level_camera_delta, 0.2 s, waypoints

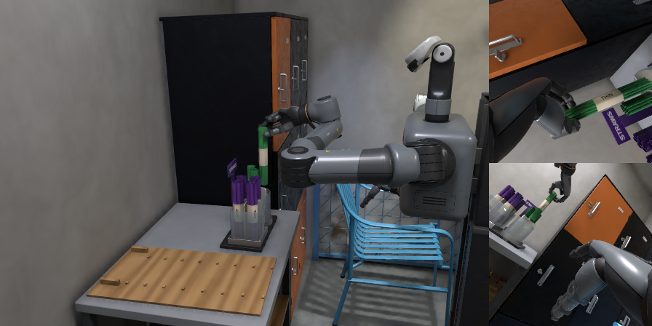R 397 601 1483, -74 62 27, -58 -78 22, 96, tips 17 -13 122, 29 106 123, 6 107 125, -18 107 121. L 57 325 1360, -90 36 -22, 24 1 -97, 25, tips 17 -26 123, 25 -68 125, 6 -67 124, -13 -42 57. Base. Camera 663, -1 30 95, 100 4 0

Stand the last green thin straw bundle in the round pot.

R500500500t500500500 L500510500500500499486t501488497i500505499m500506498r500500500 B500500500
